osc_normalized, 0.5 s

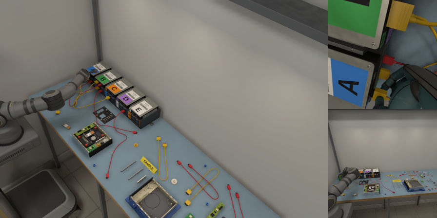R 638 194 83, 51 86 -9, -13 -3 -99, 0, tips 14 31 91, 16 46 93, 6 37 53. Base. Camera -26 -1078 1203, 54 45 -72, 71 -70 10

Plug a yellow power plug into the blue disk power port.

[0.016, -0.017, 0.001, 0.000, 0.000, 0.000, 0.99, 0.000, 0.000, 0.000, 0.000, 0.000, 0.000, 0.000, 0.000, 0.000, 0.000, 0.000, 0.000]
